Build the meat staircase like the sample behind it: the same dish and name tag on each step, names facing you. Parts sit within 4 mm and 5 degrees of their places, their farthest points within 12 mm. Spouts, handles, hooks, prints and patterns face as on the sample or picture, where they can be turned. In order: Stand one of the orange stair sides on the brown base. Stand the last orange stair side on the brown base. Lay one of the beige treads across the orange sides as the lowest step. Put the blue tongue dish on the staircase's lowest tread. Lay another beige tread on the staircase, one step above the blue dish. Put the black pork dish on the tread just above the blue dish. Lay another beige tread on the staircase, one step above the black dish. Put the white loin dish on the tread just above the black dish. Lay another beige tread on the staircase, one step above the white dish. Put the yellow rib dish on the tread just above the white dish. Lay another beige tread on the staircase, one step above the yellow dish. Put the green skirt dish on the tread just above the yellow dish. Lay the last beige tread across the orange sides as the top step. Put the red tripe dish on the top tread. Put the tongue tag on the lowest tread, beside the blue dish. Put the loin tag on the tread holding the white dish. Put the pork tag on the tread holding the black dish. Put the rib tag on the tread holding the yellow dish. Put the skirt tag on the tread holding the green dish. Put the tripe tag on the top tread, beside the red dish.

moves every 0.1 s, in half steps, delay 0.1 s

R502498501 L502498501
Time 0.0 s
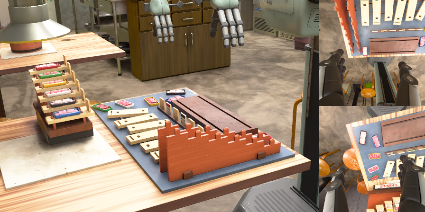C520 R500581670500600500529500404126t500425645i523574647m500574647r477574647e535490733 L548564569501600500472500596126t500576645i523426647m500426647r477426647e610475530

R504500508499492502500 L499506496t500496500i500504500m500504500r500504500
R505504517499480504500 L497516486498500499500t500493500i500507500m500507500r500507500
R504508529498464506500 L491530473496500499500t500490500i500510500m500510500r500510500
R507510541497450508500 L486542463494500500500t500489500i500510500m500510500r500510500
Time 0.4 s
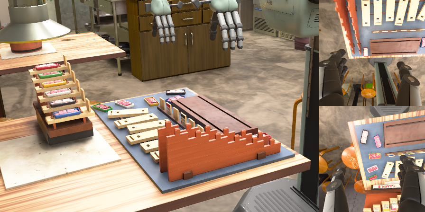C520 R500582672498600499539500408126t500425645i523574647m500574647r477574647e536490735 L547567567501600499472501596121t500571645i523432647m500432647r477432647e609475529

R508512550495438507500 L481554453494500500500t500491500i500511500m500511500r500511500
R507514556493430508500e532518565 L479560446494500500500t500492500i500511500m500511500r500511500
R507514558491428507500e537522569 L479562446492500499500t500494500i500511500m500511500r500511500
R509514558492426505500e536542572 L480556448492500499500t500494500i500511500m500511500r500511500e468538488
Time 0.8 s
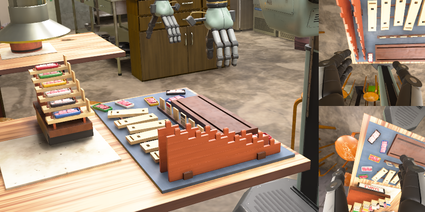C520 R501585683494600493576500435126t500425645i523574647m500574647r477574647e542494748 L543579556502600495472505596098t500560646i523445647m500445647r477445647e604480527

R508516560492426505500e533556567 L485544460t500493500i500511500m500511500r500511500e473540486
R506516560490426505500 L489532471496500501500t500492499i500511500m500511500r500511500e482528491
R507514558490426503500 L495518483t500491499i500511500m500511500r500511500
R507514558491426501500 L500506494t500491500i500512500m500512500r500512500
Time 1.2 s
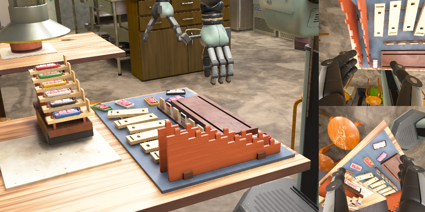C520 R502589695498599483599500485126t500425645i523574647m500574647r477574647e550504763 L539588548503600491472509595078t500553645i523458647m500458647r477458647e600487525

R506514553490430498500 L503500499500500500500t500490500i500512500m500512500r500512500
R505514551490434498500 Lt500490500i500512500m500512500r500512500
R504512542492444499500e502500501 Lt500490500i500512500m500512500r500512500
R504508529496460499500 Lt500490500i500512500m500512500r500512500
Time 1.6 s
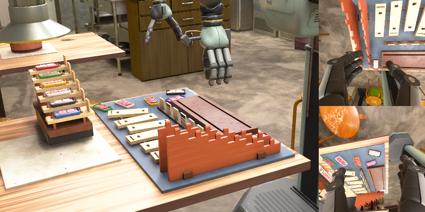C520 R503592707509597477594500535126t500425645i523574647m500574647r477574647e555510769 L539589548503600491472510595054t500543645i523471647m500471647r477471647e599488525

R503502516498476499500 L503498499t500489500i500506500m500506500r500506500
Lt500488500i500505500m500505500r500505500
Lt500488500
Lt500488500
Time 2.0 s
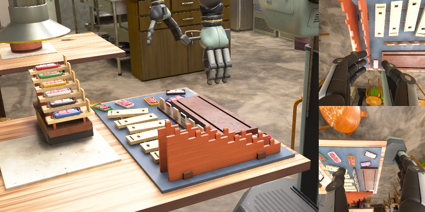C520 R503593710513596477587500549126t500425645i523574647m500574647r477574647e555509769 L539589548503600491472510595034t500531645i523480647m500480647r477480647e599488525

Lt500496499i500503499m500503499r500503499
Lt500490496i500506498m500506498r500506498
Lt500497500i500500499m500500499r500500499
R504496499 L504498499t500496499i500501500m500501500r500501500
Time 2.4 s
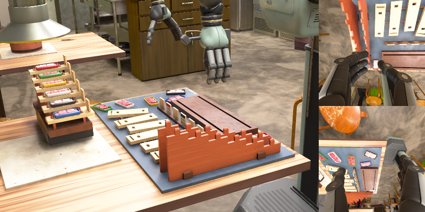C520 R503593710513596477587500549126t500425645i523574647m500574647r477574647e555509769 L539589548503600491472510595020t500521644i523484646m500484646r477484646e599488525

Lt500493498i500502499m500502499r500502499
Lt500500501i500498501m500498501r500498501
L503498499
R503498499
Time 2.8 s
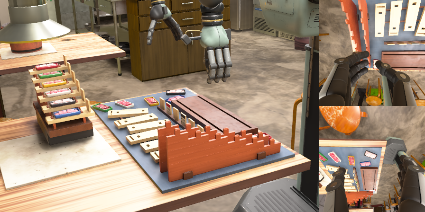C520 R504593710513596477587500549126t500425645i523574647m500574647r477574647e555509769 L539588548503600491472510595016t500518644i523484646m500484646r477484646e599488525

B501500502
B509497512
B521493529
B529491540
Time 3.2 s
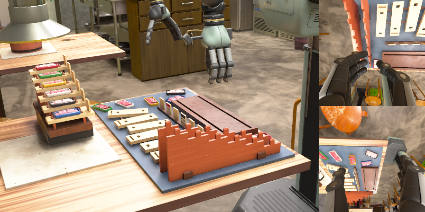C520 R501592707513597477586501551126t500425645i523574647m500574647r477574647e552509768 L540588546503600491469509595021t500520645i523482647m500482647r477482647e600488524

B529491540
B520494526
hold
hold
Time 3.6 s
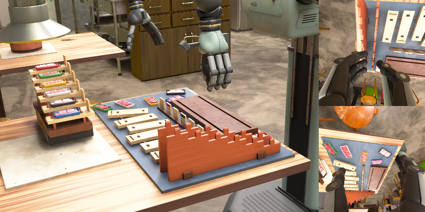C520 R482594693516596479581499559126t500425645i523574647m500574647r477574647e528509758 L537589536505600492461510591021t500520645i523482647m500482647r477482647e601488521

hold
hold
hold
hold
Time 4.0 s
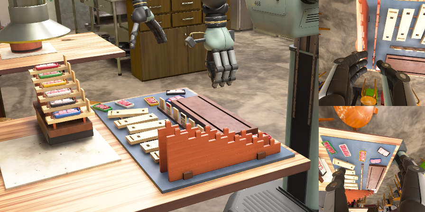C520 R486592694515597478581501559126t500425645i523574647m500574647r477574647e529509758 L540588537504600491461509591021t500520645i523482647m500482647r477482647e602488521

hold
hold
hold
hold
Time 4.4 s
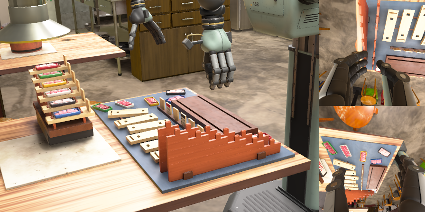C520 R485592693515596479581500559126t500425645i523574647m500574647r477574647e529509758 L540588537504600491461510591021t500520645i523482647m500482647r477482647e602488521

L501518498
L501540498
L504550500e482536487
L504554500e482546482
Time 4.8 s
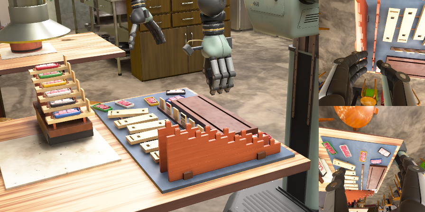C520 R484593693515596479581500559126t500425645i523574647m500574647r477574647e528509758 L539594537504600491461510591021t500520645i523482647m500482647r477482647e600490520

L504566500e479548485
L504576500e476556486
L504580500e479562485
L502576501e479560489
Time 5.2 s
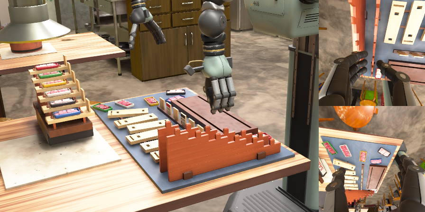C520 R485593693515596479581500559126t500425645i523574647m500574647r477574647e528509758 L540609537504600491461510591021t500520645i523482647m500482647r477482647e596500516

L502568501e483560489
L503564499e484556492
L504552497e486540497
L503540499
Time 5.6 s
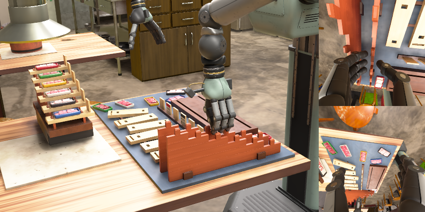C520 R484593693515596479581500559126t500425645i523574647m500574647r477574647e529509758 L540624537504600491461510591021t500520645i523482647m500482647r477482647e593513514

L502532501
L502528501e491528500
L502516501e496522498
hold
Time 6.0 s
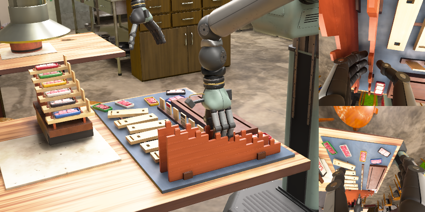C520 R484593693515596479581500559126t500425645i523574647m500574647r477574647e529509758 L540631537504600491461510591021t500520645i523482647m500482647r477482647e591518514

hold
hold
Rt500503500i500497500m500497500r500497500 Lt500496500i500504500m500504500r500504500
Rt500507500i500493500m500493500r500493500 Lt500495500i500505500m500505500r500505500
Rt500510500i500490500m500490500r500490500 Lt500495500i500505500m500505500r500505500
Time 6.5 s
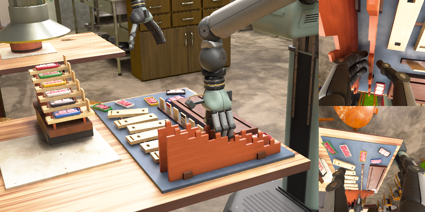C520 R484593693515596479581500559126t500425645i523573647m500573647r477573647e529509758 L540631537504600491461510591020t500520645i523482647m500482647r477482647e591519513

Rt500511500i500490500m500490500r500490500 Lt500495500i500505500m500505500r500505500
Rt500509500i500490500m500490500r500490500 Lt500495500i500505500m500505500r500505500
Rt500507500i500490500m500490500r500490500 Lt500495500i500505500m500505500r500505500
Rt500506499i500489499m500489499r500489499 Lt500495500i500506500m500506500r500506500
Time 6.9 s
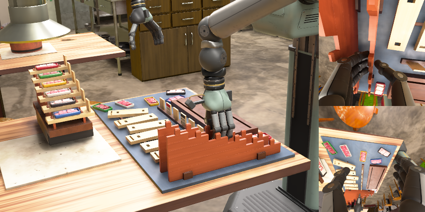C520 R484593693515596479581500559106t500437646i523561647m500561647r477561647e529509758 L540631537504600491461510591008t500514645i523488647m500488647r477488647e591519513

Rt500506499i500489499m500489499r500489499 Lt500499500i500506500m500506500r500506500
Rt500507500i500489500m500489500r500489500 Lt500494497i500503498m500503498r500503498
Rt500508499i500489500m500489500r500489500 Lt500484492i500507496m500507496r500507496
Rt500509499i500489500m500489500r500489500 Lt500475486i500511494m500511494r500511494
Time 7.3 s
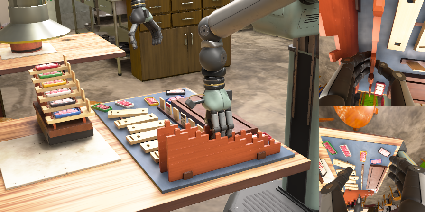C520 R484593693515596479581500559086t500444645i523548646m500548646r477548646e529509758 L540631537504600491461510591004t500514646i523492647m500492647r477492647e591519513

Rt500509500i500495500m500495500r500495500 Lt500474485i500512494m500512494r500512494
Rt500510500i500496500m500496500r500496500 Li500513494m500513494r500513494
Rt500510500
Rt500501500i500498500m500498500r500498500
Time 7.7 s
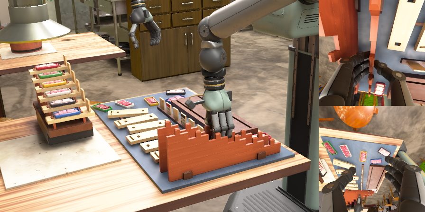C520 R484593693515596479581500559069t500453645i523539646m500539646r477539646e529509758 L540631537504600491461510591001t500511644i523492646m500492646r477492646e591519513

Rt500509499i500493499m500493499r500493499
Rt500502500i500499500m500499500r500499500
Rt500503500i500499500m500499500r500499500
Rt500501501i500502501m500502501r500502501 L503488499
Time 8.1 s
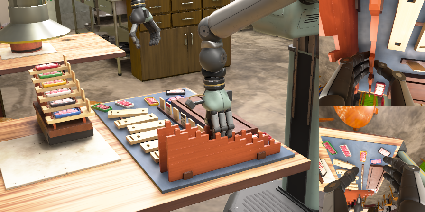C520 R484593693515596479581500559057t500460645i523535646m500534646r477535646e529509758 L540631537504600491461510591001t500511644i523492646m500492646r477492646e591519513

Rt500501500 L503472499
L501452507500504500500
Rt500501500 L500432522500514500500
L497430546500528500500
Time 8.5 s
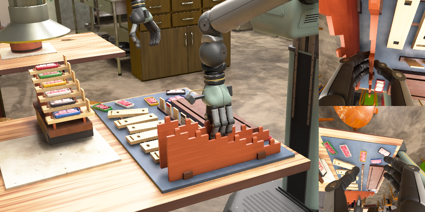C520 R484593693515596479581500559058t500461645i523537647m500537647r477537647e529509758 L540626537504600491462510592001t500511644i523491647m500492646r477492646e592516513

L494442569499542502500
L493458586500552500500
L493470590500556500500
L493480590500558500500e452476543
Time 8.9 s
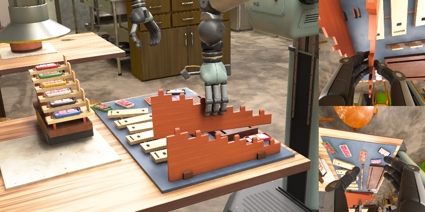C520 R485593693515596479581500559058t500461645i523537647m500537647r477537647e529509758 L538613551501600490490510599001t500511644i523491647m500492646r477492646e589509517

L493486590500558500500e450478546
L494490593500556500500e449484548
L494494596502558501500
L493498593502558501500
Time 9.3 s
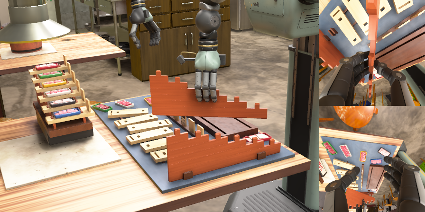C520 R484593693515596479581500559058t500461645i523537647m500537647r477537647e529509758 L536610571497599490532510594001t500511644i523491647m500492646r477492646e578504527

L493502590500558500500
L493508590500556500500
L494512589502556501500
L494520587502554501500
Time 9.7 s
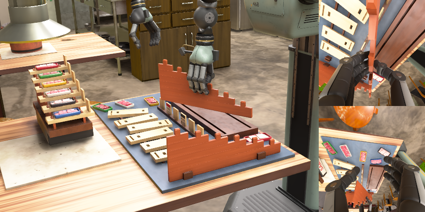C520 R484593693515596479581500559058t500461645i523537647m500537647r477537647e529509758 L534611591494600492569510572001t500511644i523491647m500492646r477492646e567503539

L495530576502548501500
L498538557501536503500
L500538531501520503500
L502526510500508500500
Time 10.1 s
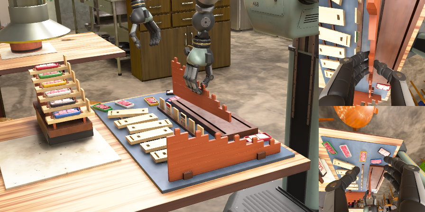C520 R484593694515596479581500559058t500461645i523537647m500537647r477537647e528509758 L532618608491600495590510543001t500511644i523491647m500492646r477492646e558507551

L504512502
L503500499502500501500
hold
hold
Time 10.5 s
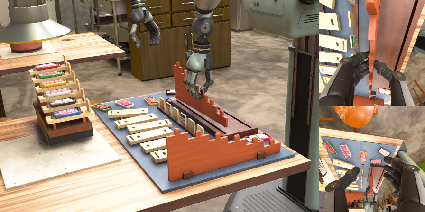C520 R484593693515596479581500559058t500461645i523537647m500537647r477537647e528509758 L532622609491600496591510540001t500511644i523491647m500492646r477492646e557510553

hold
hold
L501498498
Lt500476487i500514493
hold
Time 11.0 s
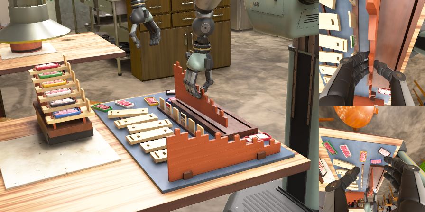C520 R484593693515596479581500559058t500461645i523537647m500537647r477537647e529509758 L532621609491600496591510540001t500511644i523491647m500492646r477492646e557510553

hold
L502506496503502504500e501500498
L502514496504504506500
L504510496
hold
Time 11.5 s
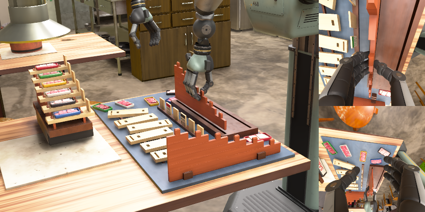C520 R484593693515596479581500559058t500461645i523537647m500537647r477537647e528509758 L532623609489599497592511539001t500511644i523492646m500492646r477492646e557510552

hold
hold
L503500499
L503502499501500498500
L503504499
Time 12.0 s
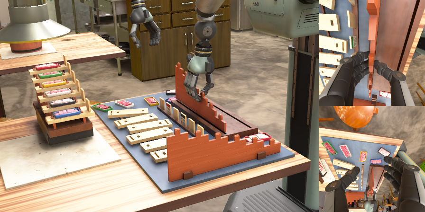C520 R484593694515596479581500559058t500461645i523537647m500537647r477537647e528509758 L532624608489599498592511538001t500511644i523492646m500492646r477492646e557511552

L502508501
L502510501
L503508499
L503508499
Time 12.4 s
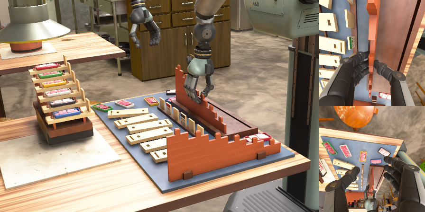C520 R484593693515596479581500559058t500461645i523537647m500537647r477537647e528509758 L532626609490599498592511538001t500511644i523492646m500492646r477492646e556512552

L503510499
L503514499
L503516499
L503518499
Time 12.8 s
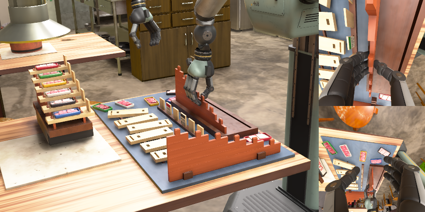C520 R485593693515596479581500559058t500461645i523537647m500537647r477537647e528509758 L532628608489599498592511538001t500511644i523492646m500492646r477492646e556513552

L502516501
L502516501
L503516499
hold
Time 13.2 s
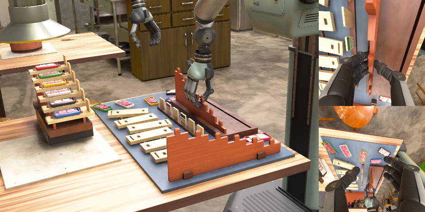C520 R485593694515596479581500559058t500461645i523537647m500537647r477537647e528509758 L532630609489599498592511538001t500511644i523492646m500492646r477492646e556515552

L503510499
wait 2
L503506499
L503502499
L503498499
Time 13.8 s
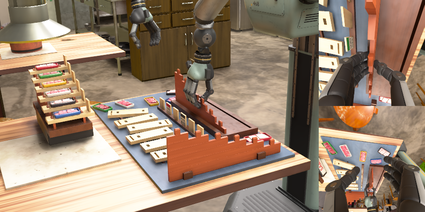C520 R485593693515596479581500559058t500461645i523537647m500537647r477537647e528509758 L532630609489599498592511538001t500511644i523491646m500492646r477492646e556515552

L503496499
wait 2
L503496499
L503494499
hold
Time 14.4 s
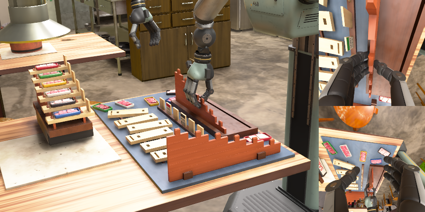C520 R484593693515596479581500559058t500461645i523537647m500537647r477537647e528509758 L532630609490599498592511538001t500511644i523491646m500492646r477492646e556515552

hold
L503498499
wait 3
Lt500480490i500512495m500512495r500511496
Lt500491496i500505498m500505498r500504498
Lt500501500i500499500m500499500r500500499
Lr500499500
Lt500501500
Li500499500m500499500r500499500
Lt500502500i500498500m500498500r500498500
Lt500506500i500493500m500492500r500493500
Lt500509500i500493500r500492500
